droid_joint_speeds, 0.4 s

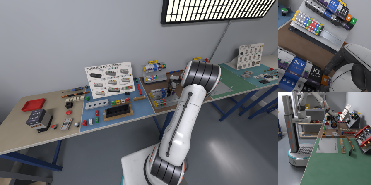R joints 45 32 94 35 36 -77, 600 -400 912, 0 6 -100, 98 -19 -2, 10, tips 18 46 176, 23 91 178, 9 64 90, -14 61 80, -31 59 72. Torso joints 518. Base. Head -19 45. Camera 18 128 1588, 67 -23 -71, -32 -95 0

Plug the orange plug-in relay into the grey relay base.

[0.00, 0.00, -0.02, -0.04, 0.02, 0.03, 0.90, 0.000, -0.012, 0.000, 0.000, 0.012, 0.001, 0.000, 0.000, 0.000, 0.000, 0.000, 0.000, 0.000, 0.000, 0.000, 0.000, 0.000, 0.000, 0.000, 0.00, 0.00]
